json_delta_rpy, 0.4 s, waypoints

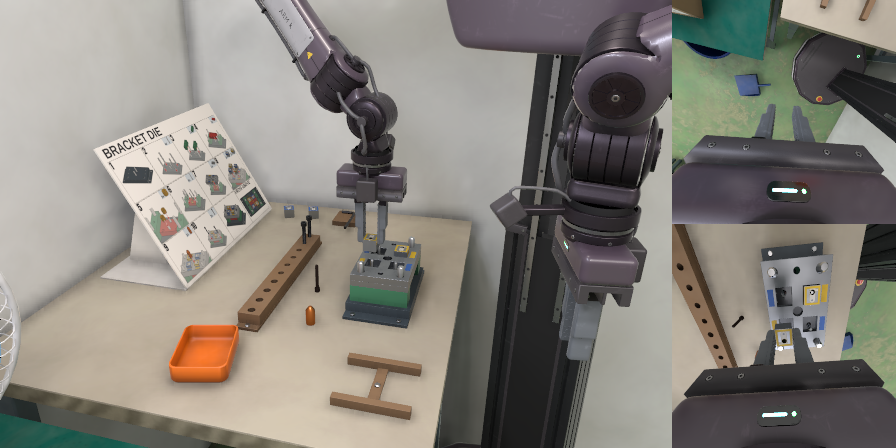R 104 -256 126, -1 0 -100, -38 93 1, 24. L 299 139 185, 1 0 -100, -86 -50 0, 24. Camera 842 251 531, -72 -57 -39, -62 79 -1

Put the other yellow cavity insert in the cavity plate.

{"right": {"position": {"x": 2.0, "y": 5.9, "z": -8.4}, "rotation": {"roll": 0.1, "pitch": 0.0, "yaw": 0.0}, "grip": 0.00}, "left": {"position": {"x": -0.4, "y": -0.2, "z": 0.1}, "rotation": {"roll": -0.1, "pitch": 0.0, "yaw": 0.0}}}
